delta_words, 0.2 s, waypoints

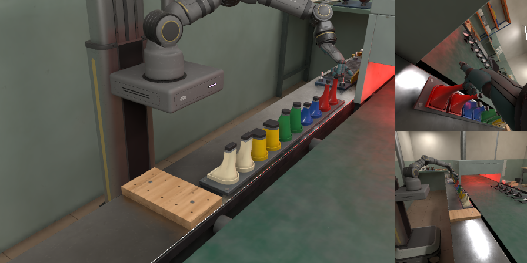R 432 432 1268, -18 98 -10, 47 0 -88, 0, tips 53 81 67, 19 42 61, 4 42 64. Base. Camera 1277, 0 44 90, 100 0 0

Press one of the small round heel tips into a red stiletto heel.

R left 5 up 34 near 6 tipaway 1 tipleft 1t500500500i500500501m500500501 B500501500
